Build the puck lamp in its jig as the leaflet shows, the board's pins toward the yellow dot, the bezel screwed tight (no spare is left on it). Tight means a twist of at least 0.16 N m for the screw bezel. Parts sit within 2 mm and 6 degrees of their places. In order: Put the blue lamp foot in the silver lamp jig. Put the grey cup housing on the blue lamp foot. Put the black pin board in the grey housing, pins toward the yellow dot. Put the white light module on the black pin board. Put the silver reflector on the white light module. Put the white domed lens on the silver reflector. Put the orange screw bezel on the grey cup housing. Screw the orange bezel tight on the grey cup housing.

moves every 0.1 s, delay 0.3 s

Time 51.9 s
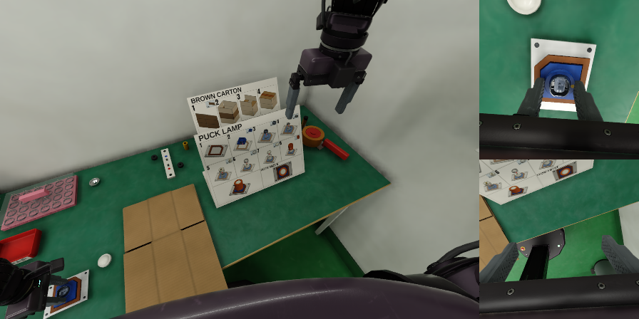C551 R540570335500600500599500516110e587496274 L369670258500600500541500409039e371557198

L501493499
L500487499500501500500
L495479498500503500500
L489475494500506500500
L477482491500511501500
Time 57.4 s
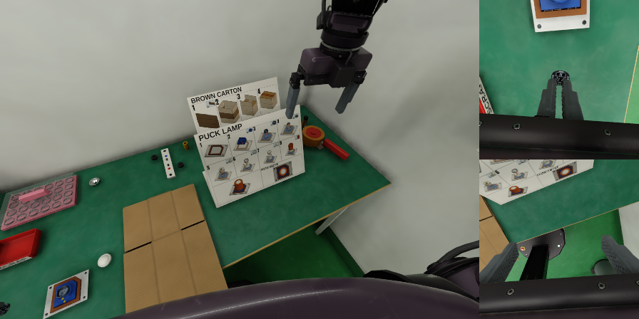C551 R540569335500600500599500516110e587496274 L343659249500600500535500406008e375555191

L520499505500467500500
L521499505500466500500
L520499505500466500500
L520499504500466500500
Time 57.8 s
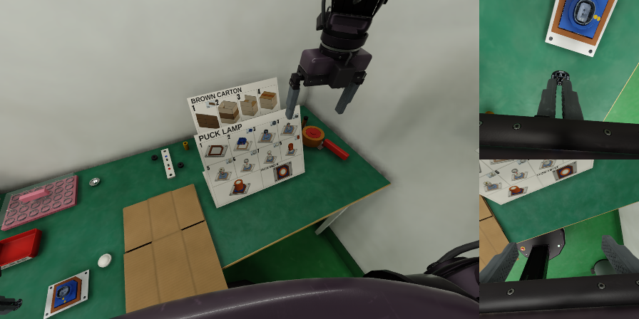C551 R540570335500600500599500516110e587496274 L350659251500600500569500428008e375558189

L520499504500466500500e501506499
L521499505500466500500e500507501
L521499505500466500500e500506500
L520499505500467500500e499504502
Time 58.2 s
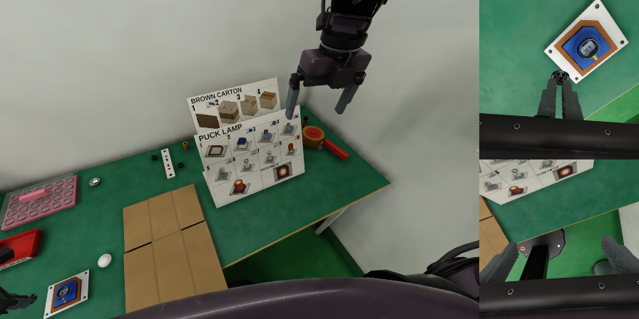C551 R540570335500600500599500516110e587496274 L358659253500600500596500471008e376559188

L519500505501468500500e497496506
L518503504500470499500
L514507503500478499500
L507510502501489500500
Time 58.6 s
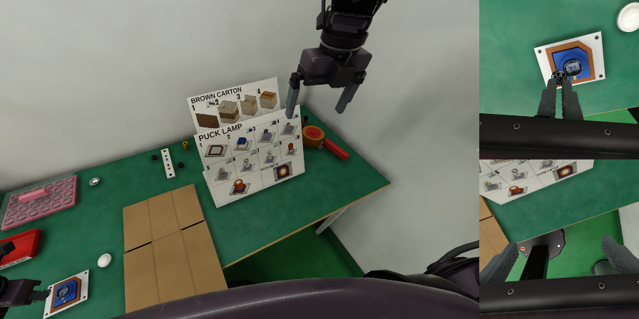C551 R540569335500600500599500516110e587496274 L367659255499600500598501521008e376560188

L503509500500496500500
hold
L501500499
hold
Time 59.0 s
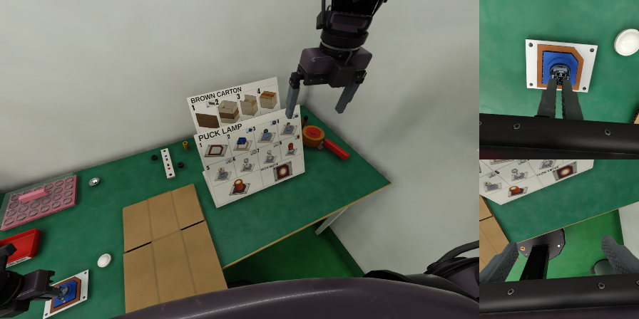C551 R540569335500600500599500516110e587496274 L370663256500600500591500542008e374559191

hold
L501499499499500500500
L501500499497500499500
L501500499494500497500
L501501499493500497500
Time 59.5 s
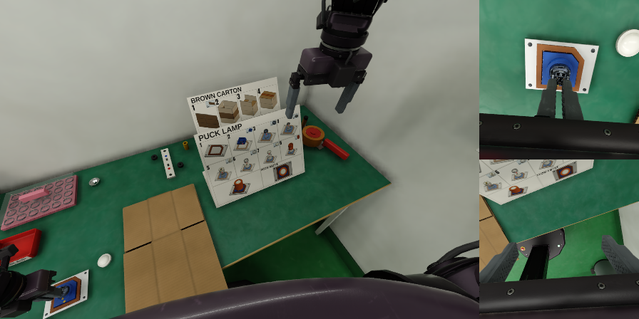C551 R540569335500600500599500516110e587496274 L370663256500600499591500542008e374559192

L501501500493500497500
L501501499493500497500
L501501499495500498500
L501501499497500499500
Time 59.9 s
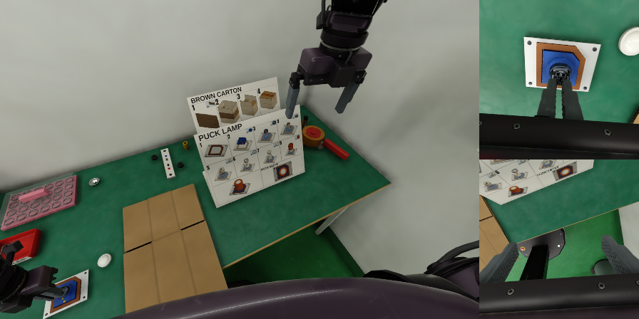C551 R540569335500600500599500516110e587496274 L370664256505599490591500542008e371558200

L501501499
L501501500500500500500
L501501501502500501500
L501500500505500502500
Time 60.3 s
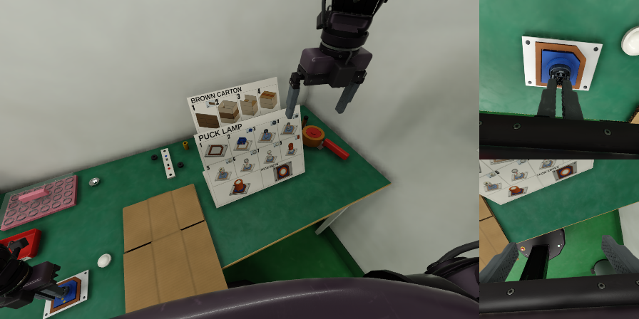C551 R540569335500600500599500516110e587496274 L370665256507598484591500542008e369558204

L501501499509500504500e506498480
L501501498510500505500
L501501497508500504500
L501502499506500502500
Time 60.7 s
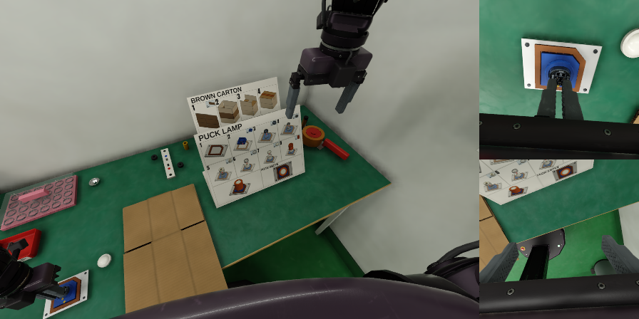C551 R540569335500600500599500516110e587496274 L370666256504600491591500542008e371558199

L501503500503500501500
L501504500
hold
L501499498
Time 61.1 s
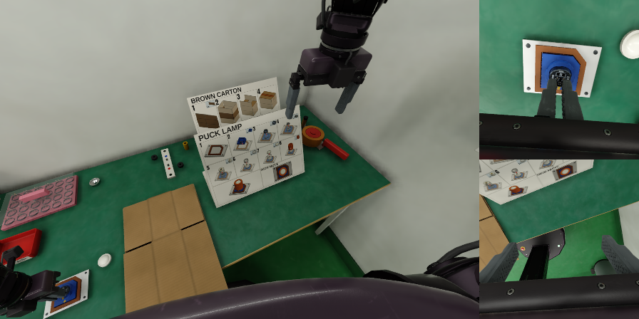C551 R540570335500600500599500516110e587496275 L370667256500600500591500542008e373558194

hold
hold
hold
L501499500
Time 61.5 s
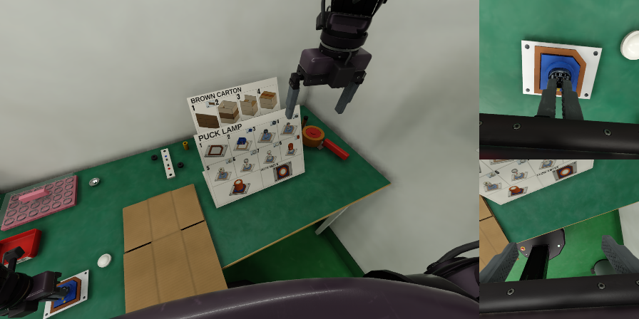C551 R540570335500600500599500516110e587496274 L370668256500600500591500542008e373557194

L501499500500500500540
L501499500500500500540
L501499499500500500540
L501499499500500500540
L501499499500500500531
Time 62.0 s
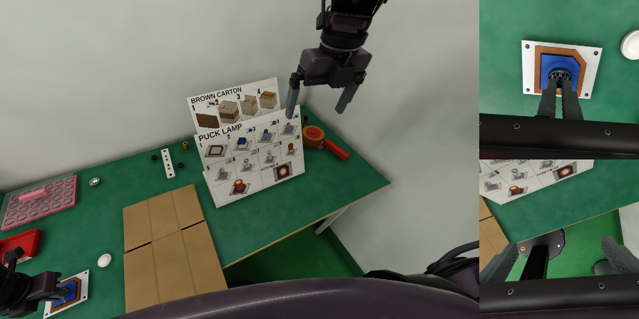C551 R540570335500600500599500516110e587496274 L370668256500600500591500542008e373557194

hold
hold
hold
hold
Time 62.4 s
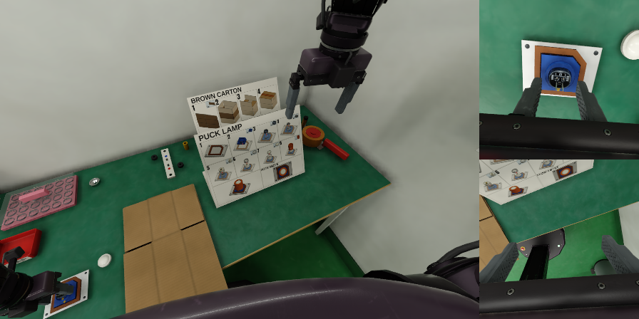C551 R540570335500600500599500516110e587496274 L370668256500600500591500542048e373557194

hold
L501493499
L501486499500502500500
L499480496500509500500
L496478492500518500500
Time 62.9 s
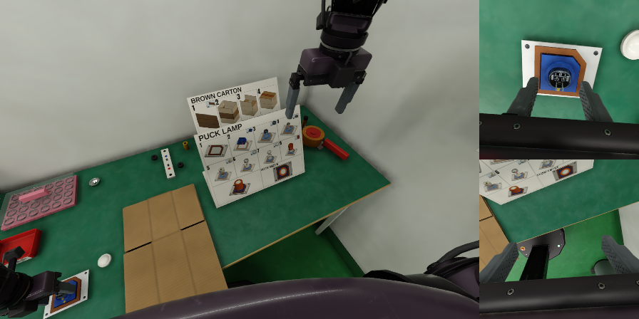C551 R540570335500600500599500516110e587496274 L370667256500600500591500542054e373557193

L495482490500526500500
L493487488500532500500e506497489
L492490487500534500500e506497489
L492491488500534500500e505496492
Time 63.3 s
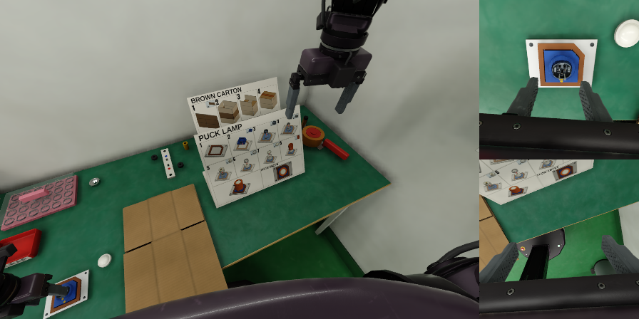C551 R540570335500600500599500516110e587496274 L369659254500600500597500523054e376556188

L493491488500534501500e505495492
L493491487500534501500e506495491
L493490487500534500500e506494491
L493490487500534500500e505494494
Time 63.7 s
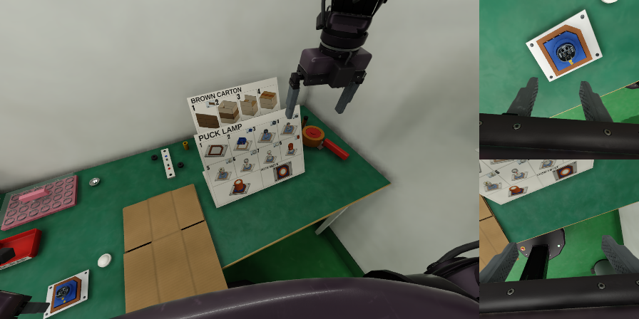C551 R540570335500600500599500516110e587496274 L365655248500600500594500466054e379554183

L492490488500534500500e505493493
L492491488500535500500e505492493
L492491487500535501500e505493495
L493491487500534501500
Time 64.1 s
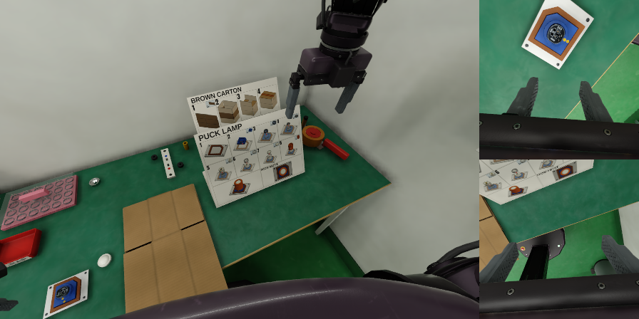C551 R540569335500600500599500516110e587496274 L362651244500600500570500428054e382551179

L493490488500534500500
L493490487500534500500
L493491487500534500500e505493495
L492491487500534500500e505494495
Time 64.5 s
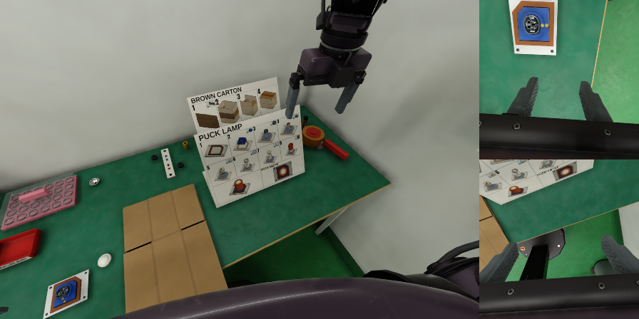C551 R540570335500600500599500516110e587496274 L357647238500600500518500402054e384547176

L492490488500534500500e505491496
L493490487500534500500e505490497
L494491489500532500500e504490498
L494494490500528501500e503492499
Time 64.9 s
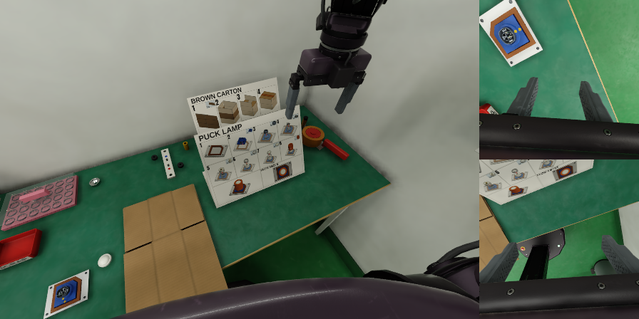C551 R540570335500600500599500516110e587496275 L354644234500600500473500404054e387544174

L496501493500518500500
L499507496500509500500
L501506498
hold
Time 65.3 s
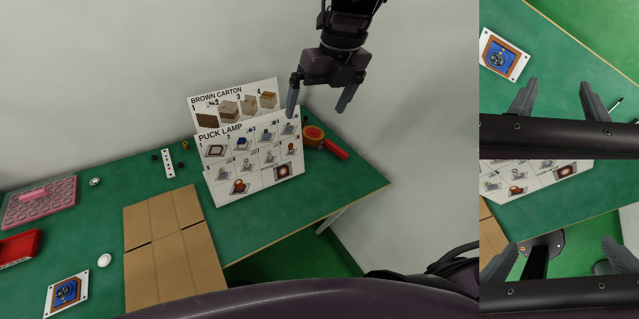C551 R540569335500600500599500516110e587496275 L351641229500600500434500425054e388540174

hold
hold
B498503499
B494510497
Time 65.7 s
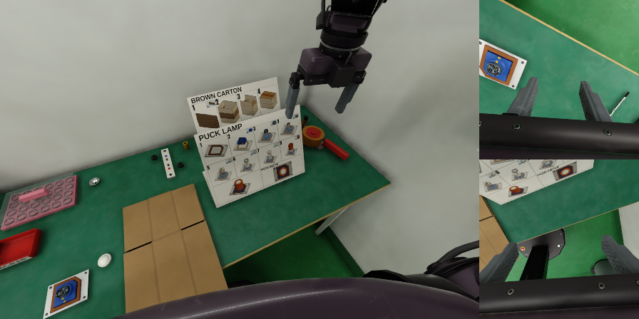C551 R540569335500600500599500516110e587496275 L351643229500600500431500428054e388540174

B487521493
B481532489
B475541486
B471547484
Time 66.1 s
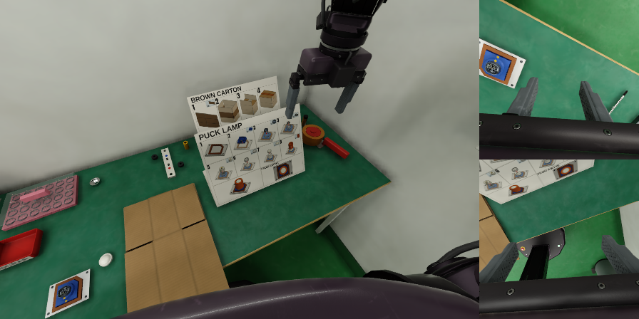C551 R540570334500600500599500516110e585496273 L350642228499600499431499428054e386540172

B469551483
B468553482
B468553482
L501499501 B470550483
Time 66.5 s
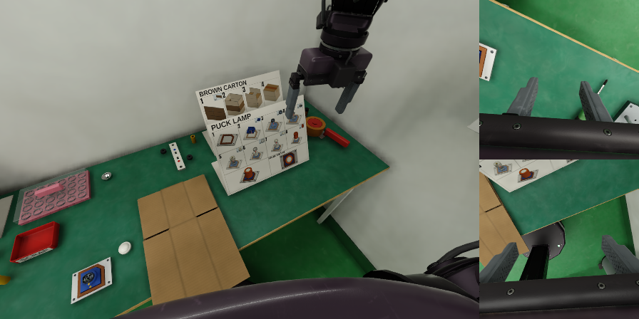C551 R540569335500600500599500516110e587496275 L351643228500600500431500428054e388540174

B474544485
B478537487
B483528490
B489518494
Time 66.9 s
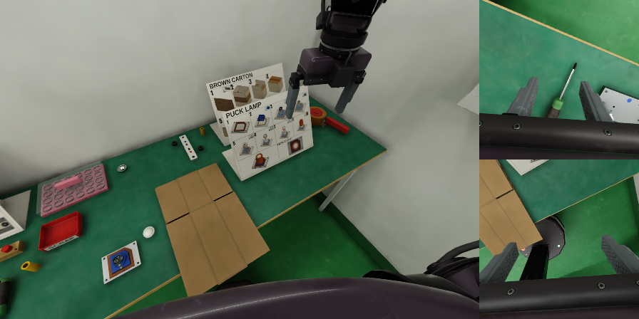C551 R541569335500600500599500516110e588496276 L351643229500600500431500428054e389540175

B496507498
B501505499
B503511497
B505521495
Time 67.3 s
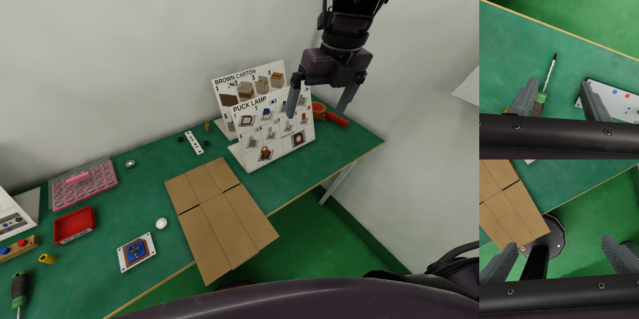C551 R541569336500600500599500516110e588496276 L352643229500600500431500428054e389540175

B507530493
B509537492
B511544490
B513548489
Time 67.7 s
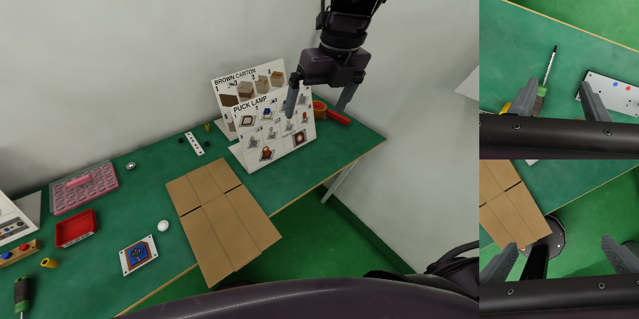C551 R540570335499600500599501516110e585496274 L350642229499600500431499428054e386540174

B514552488
B514555487
B514556487
B514556487
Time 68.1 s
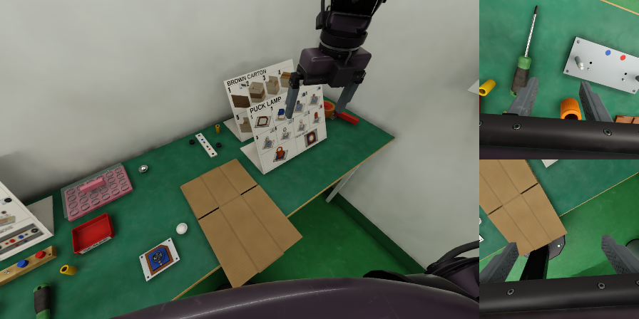C551 R540570335500600500599500516110e589496275 L350643229500600500431500428054e391540173

B514555487
B514552488
B512547489
B511542490
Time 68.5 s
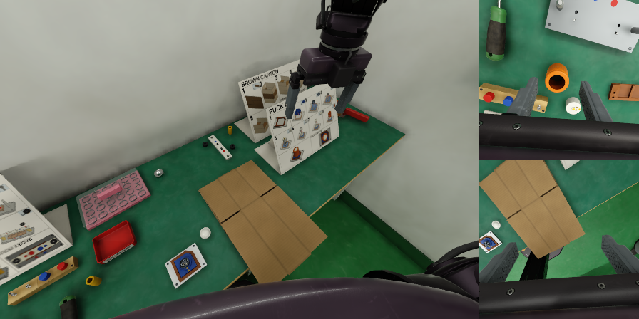C551 R540569335500600500599500516110e587496275 L351643229500600500431500428054e388540174

B509536491
B507529493
B505521495
B503512498
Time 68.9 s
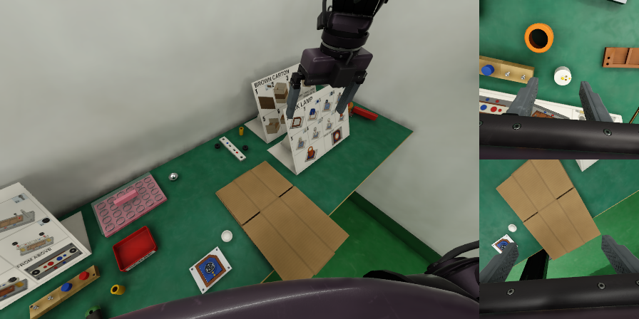C551 R541569335500600500599500516110e588496274 L351643229500600500431500428054e389540173

hold
hold
hold
hold
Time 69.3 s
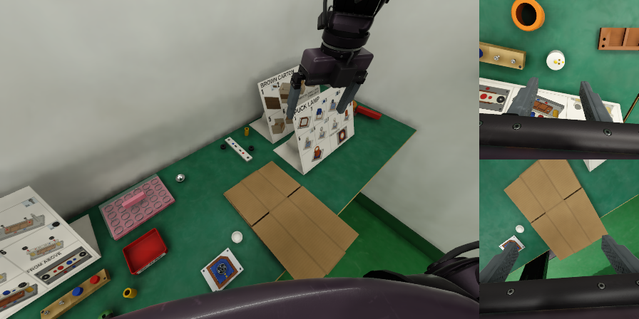C551 R541569335500600500599500516110e588496274 L352643229500600500431500428054e389540174

hold
hold
hold
hold
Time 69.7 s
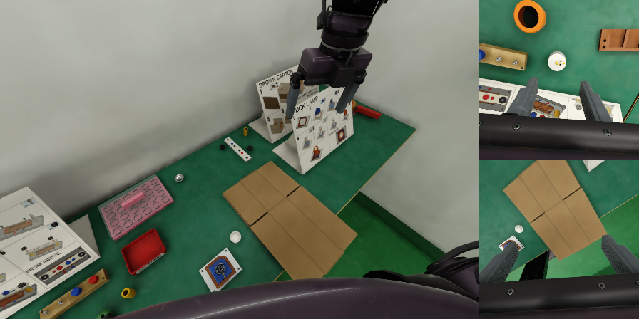C551 R540569335500600500599500516110e586496275 L350643229500600500431500428054e387540174

hold
hold
L501505500
L501512500
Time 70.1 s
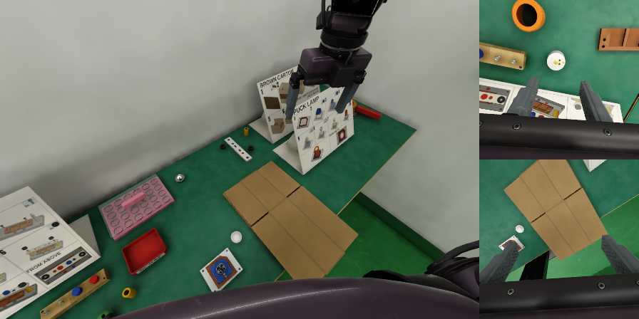C551 R540569335500600500599500516110e587496275 L351643229500600500431500428054e388540174

L501523500
L502533501
L502537501e487512513
L502535500e489512511
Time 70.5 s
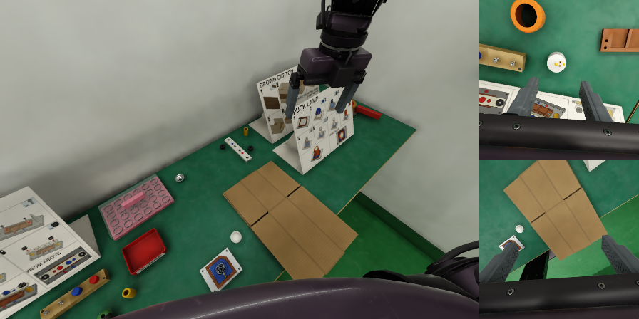C551 R540569335500600500599500516110e587496275 L351648229500600500431500428054e386541176

L501526500
L501515499500501500500
L501506499
hold
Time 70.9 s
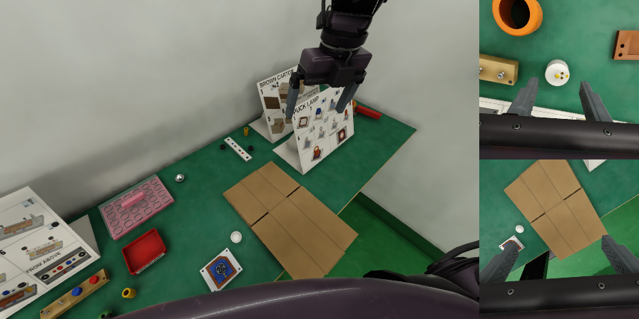C551 R540569335500600500599500516110e587496274 L351663229500600500431500428054e381546181

hold
L502503500
L502509501
L501513502
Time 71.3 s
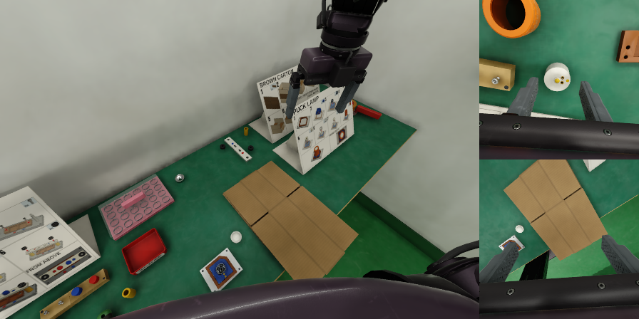C551 R540569335500600500599500516110e587496274 L351665229500600500430500428054e380546182

L501515501
L501513500
L501510499
L502505498
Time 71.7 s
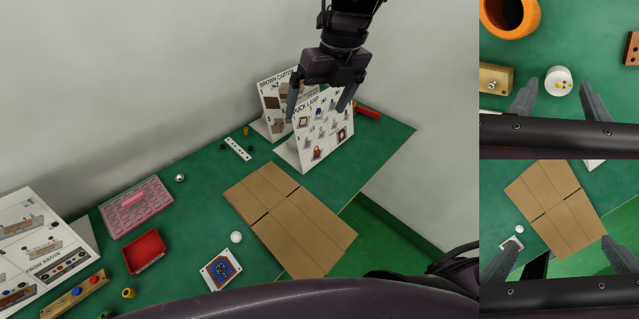C551 R540569335500600500599500516110e587496274 L351671230500600500430500428054e378548185

L501501499501500501500
L501499499
hold
hold
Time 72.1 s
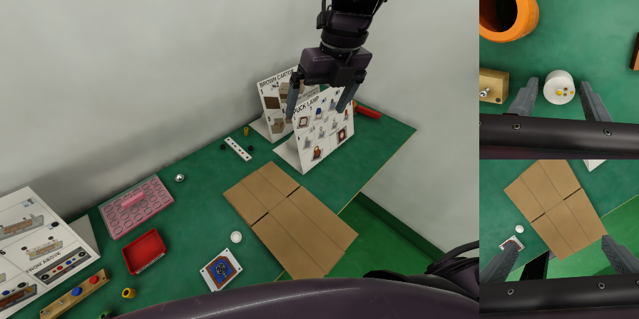C551 R540569335500600500599500516110e587496274 L351674230500600500430500428054e377548187

hold
L501499500
hold
L501499500
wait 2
L501499499500500500478
hold
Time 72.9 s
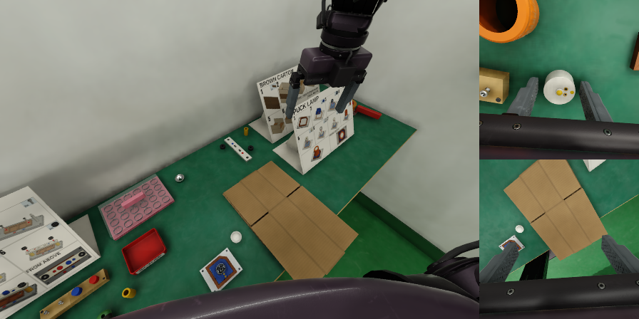C551 R540569335500600500599500516110e587496274 L351674230500600500430500428054e377548187

hold
hold
hold
hold
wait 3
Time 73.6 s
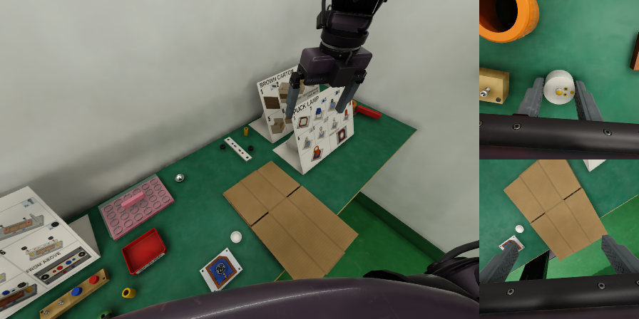C551 R540569335500600500599500516110e587496274 L351674230500600500430500428039e377548187

L501494500500500500490
L501488500e504500493
L503478500500499500500
L507470502500497500500
L515470506500493500500
L520476510500489500500
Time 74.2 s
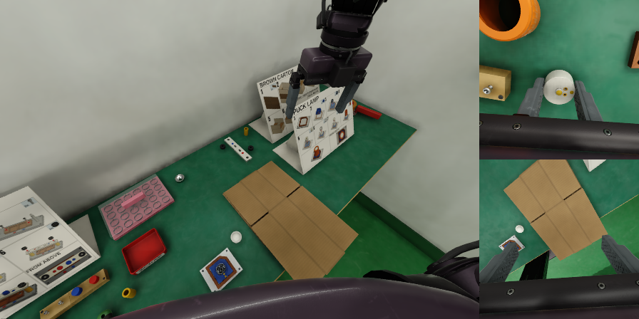C551 R540570335500600500599500516110e587496274 L352669230500600500431500428038e379548183

L518486510500490500500
L512493506500493500500
L507497503e500504500
hold
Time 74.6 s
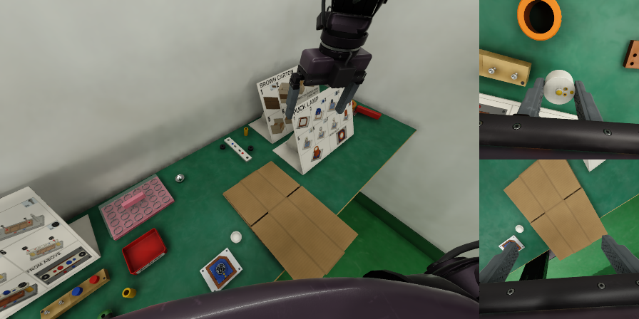C551 R540570335500600500599500516110e587496275 L357659234499600500439500420038e382545179

hold
L501499499500500500500
L502499500
L505499502500498500500
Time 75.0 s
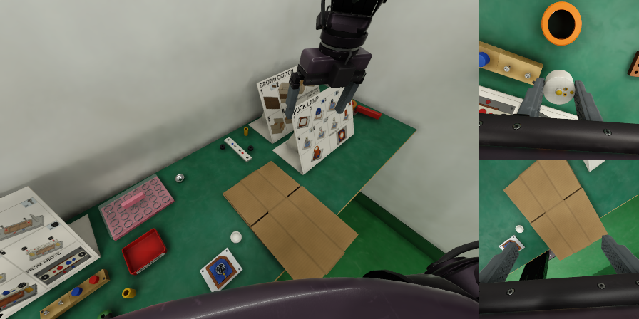C551 R540569335500600500599500516110e587496274 L360658235500600500443500418038e383546178

L511499505500495500500
L520499510500490500500
L529499514500486500500
L536499518500484500500e494510507
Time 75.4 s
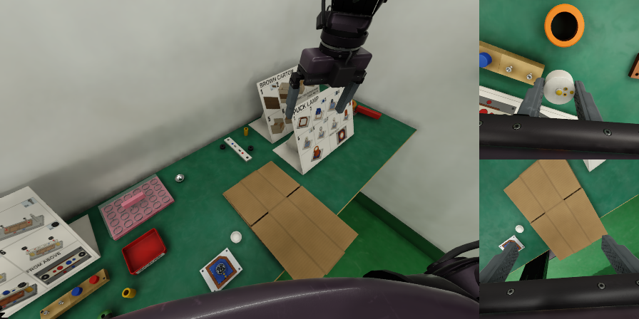C551 R540569335500600500599500516110e587496274 L362658236500600500446500416038e383546179

L540498520500482500500
L543497522500481500500
L544497523500481500500
L546496524500481500500
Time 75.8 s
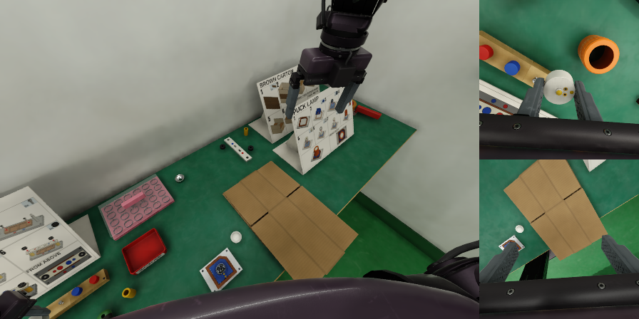C551 R540569335500600500599500516110e587496274 L376658244500600500468500405038e380549181

L548496524500481499500
L549495524500482499500
L549494524500482500500
L549493524500483500500
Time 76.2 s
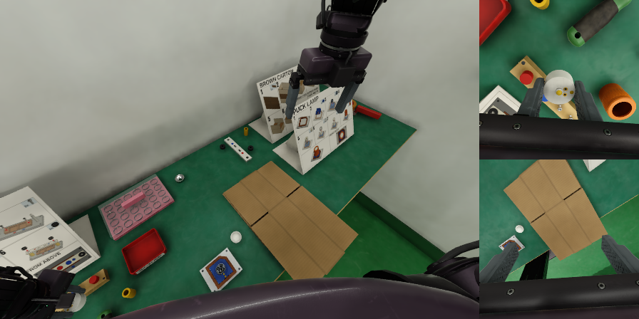C551 R540569335500600500599500516110e587496274 L396657255500600500496500400038e373552194

L549493524500484500500
L549493524500484500500e498510577
L549492524500484500500e506506580
L548492523500485500500
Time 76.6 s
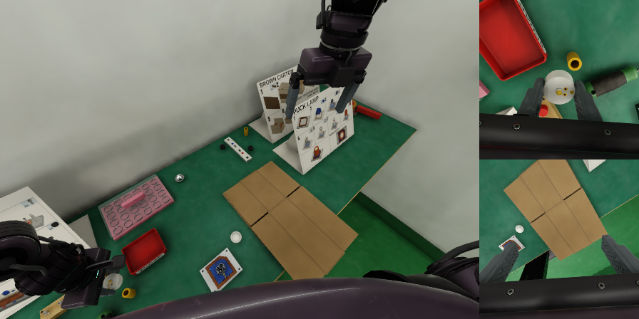C551 R540569335500600500599500516110e587496274 L417654265500600500521500402038e367558220

L551494521500485500500e524504577
L553495519500485499500e536493576
L553497516500487500500e543482574
L553499509500489500500e551486563
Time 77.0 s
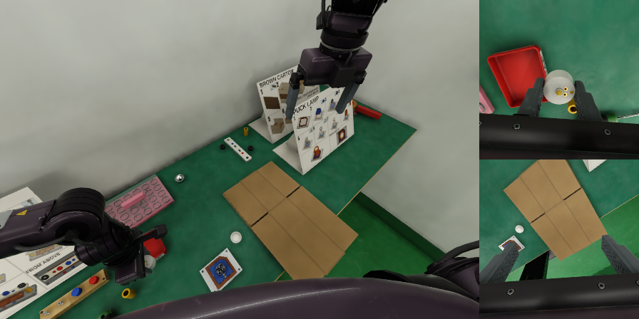C551 R540569335500600500599500516110e587496274 L439651275500600500542500409038e373560253

L554502502500490500500e554492555
L552508492501493499500e555498545
L549512484501496499500
L543513480
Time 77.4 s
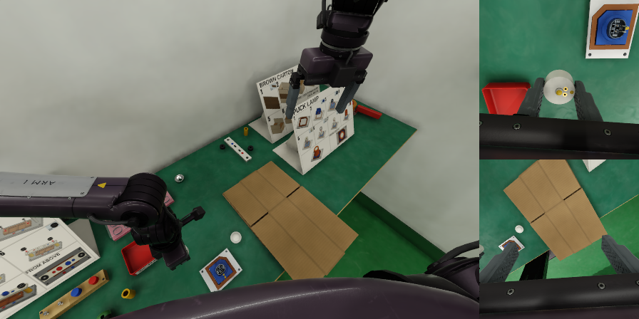C551 R540569334500600500599500516110e587496273 L461651280499600499558500418038e394555282

L537512481
L523512487
L510512494
L502508498
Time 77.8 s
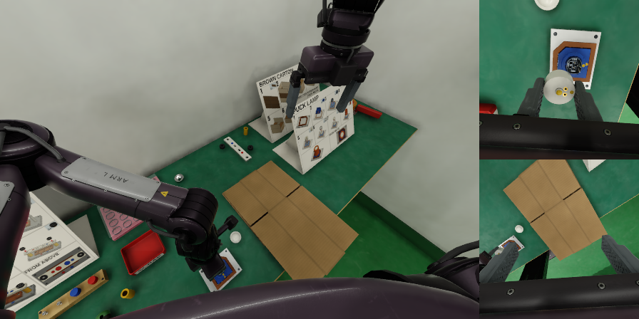C551 R540569334500600500599500516110e586496273 L481656273500600500561500420038e416560294

hold
hold
L499499498
L499500499
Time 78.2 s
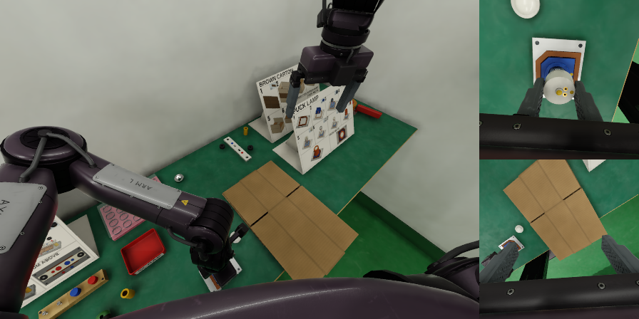C551 R540569334500600500599500516110e586496273 L483660272500600500561500421038e420563295

L498504500
L498508500
L498510499
L499509499
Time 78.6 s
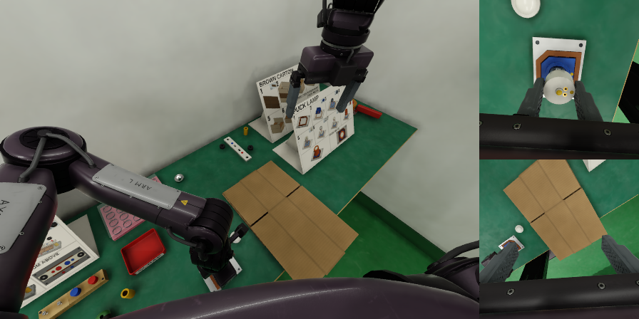C551 R540569334500600500599500516110e586496273 L483660272500600500561500420038e419564295

L500506499
hold
L499502499
L499502499
